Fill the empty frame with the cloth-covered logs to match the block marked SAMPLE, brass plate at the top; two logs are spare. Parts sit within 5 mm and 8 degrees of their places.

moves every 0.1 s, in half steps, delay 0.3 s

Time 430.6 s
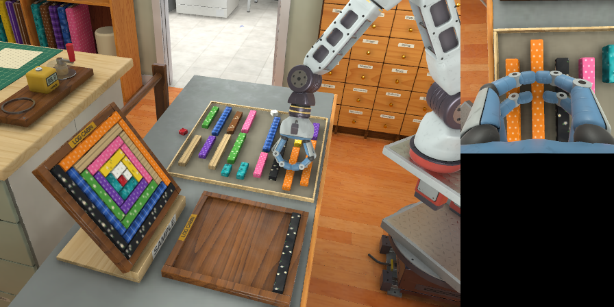C535 R541680492489590457403500526000t518492631i518504631m482516631r482484631e609552523

R482466467500470500500i500497498
R479478463500464500500t500502499
R478486461500462500500
R479490459500462500500t500501499
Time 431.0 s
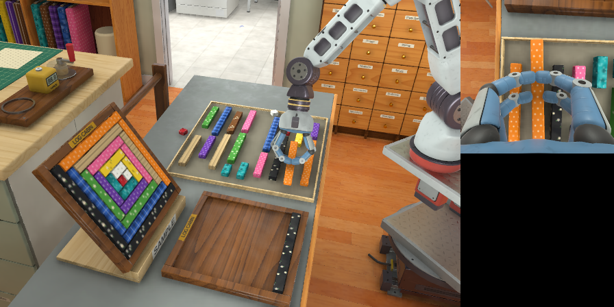C535 R540673489492590457402500518000t518492631i518504631m482516631r482484631e612550523

R477494460500462500500
R478496461500462500500
R477498462498462499500
R478498461498462499500
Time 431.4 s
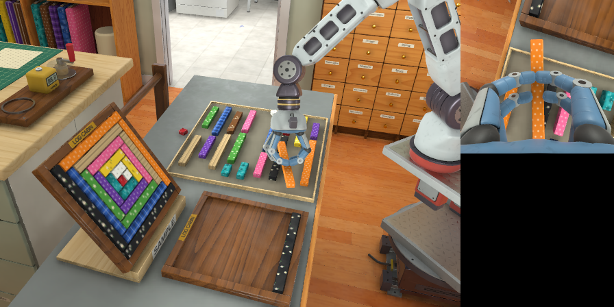C535 R536670480504590457401500489000t518491631i518504631m482516631r482484631e605554518

R477498462500462500500
R477498462500462500500
R477500462500462500500i500498498
R477502462500462500500
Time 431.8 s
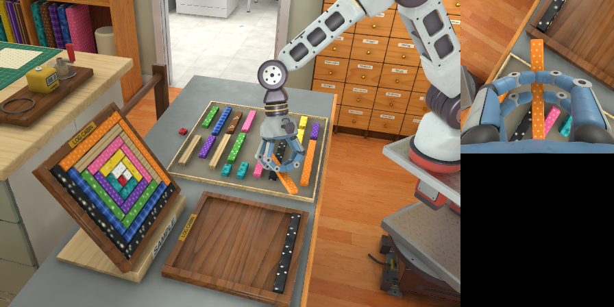C535 R532669474515590459406500466000t518491631i518504631m482516631r482484631e600559515

R477500462500462500500
R476500464500462500500
R476502464500462500500t500501499
R476502464500464500500
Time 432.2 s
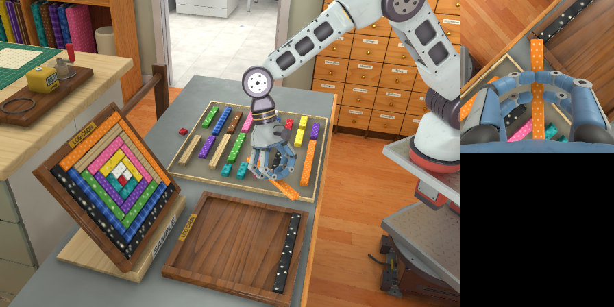C535 R528669466525590464418500442000t518491631i518504630m482516631r482484631e592566509

R476504464500464500500
R476504464500462500500
R476506464500462500500
R476508464500464500500
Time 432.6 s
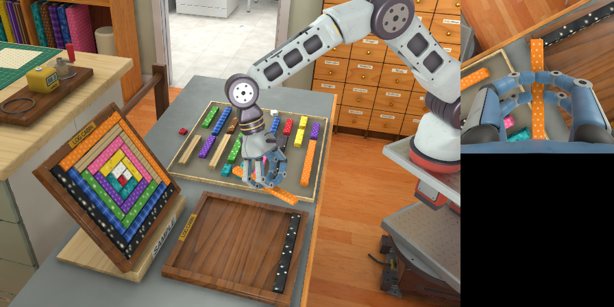C535 R524669459534590473437500423000t518491630i518504630m482516631r482484631e585574503

R480510471500468500500
R483512477500476500500
R489510487500484500500
R493510492500490500500
